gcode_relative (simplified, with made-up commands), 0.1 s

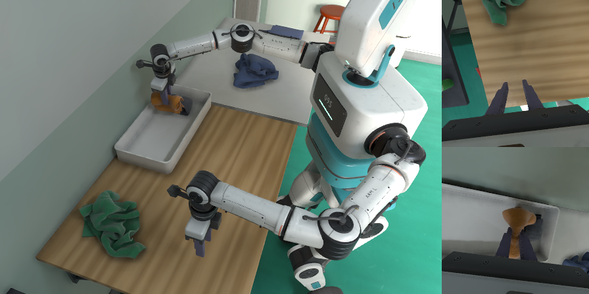R 614 -438 907, -4 -27 -96, -47 -84 26, 19. L 559 257 910, 0 0 -100, -49 -87 0, 40. Base. Camera 623 746 1788, -15 -70 -70, -98 18 3

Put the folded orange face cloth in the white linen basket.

T1 G91 G1 X3.4 Y8.0 Z-16.3 A-0.5 B-0.5 C-0.1 S10.4
